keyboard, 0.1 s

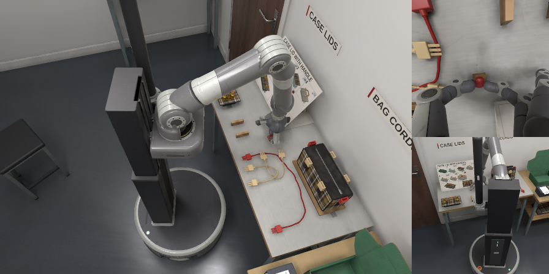R 331 1323 863, 0 100 0, -9 0 100, 16, tips 0 -22 158, 30 118 163, 0 17 160, -30 116 164. Base. Camera 2164, -1 84 54, 100 1 0

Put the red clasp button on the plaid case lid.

> x15 index 0 -3 2
